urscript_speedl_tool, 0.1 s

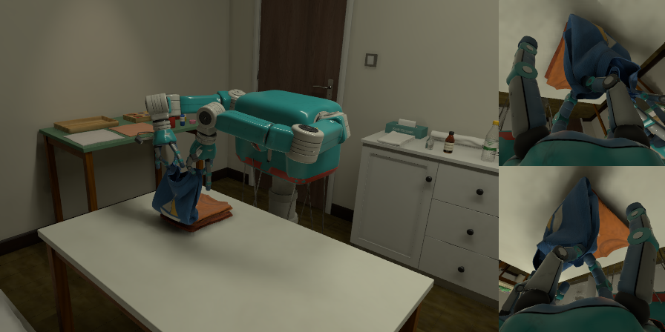R -261 463 1299, 20 96 -20, 70 1 71, 0, tips 0 -3 122, 75 0 122, 0 11 121, -76 0 121. L -152 457 1211, -22 96 19, -83 -8 -55, 0, tips 0 9 121, 76 0 122, 0 -5 118, -75 0 122. Base. Camera 655, 1 33 94, 100 -3 0

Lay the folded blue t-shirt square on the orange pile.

speedl(in_tool([0.007, 0.041, 0.024, 0.00, 0.00, 0.00]), a=5) # right
rq_move(255) # right
set_thumb([0.000, 0.000, 0.000]) # right
set_index([0.000, 0.000, 0.000]) # right
set_middle([0.000, 0.000, 0.000]) # right
set_ring([0.000, 0.000, 0.000]) # right
speedl(in_tool([-0.003, -0.039, 0.026, 0.00, 0.00, 0.00]), a=5) # left
rq_move(255) # left
set_thumb([0.000, 0.000, 0.000]) # left
set_index([0.000, 0.000, 0.000]) # left
set_middle([0.000, 0.000, 0.000]) # left
set_ring([0.000, 0.000, 0.000]) # left
set_base([0.000, 0.000, 0.00])
